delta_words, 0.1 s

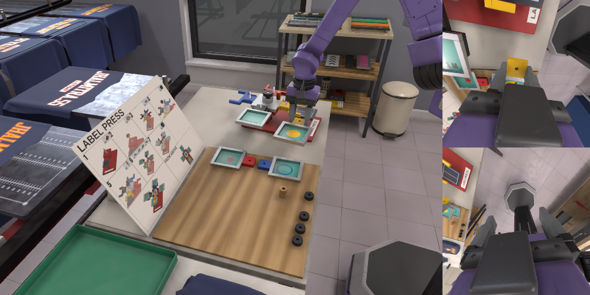R 616 303 1061, 0 100 0, 94 0 35, 94. L 237 571 921, 0 100 -1, 89 0 -46, 39. Base. Camera 693, -2 59 81, 100 4 0

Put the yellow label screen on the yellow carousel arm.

R right 0 tipaway 0 L left 3 up 14 away 49 ccw 31 close 10 B500500500
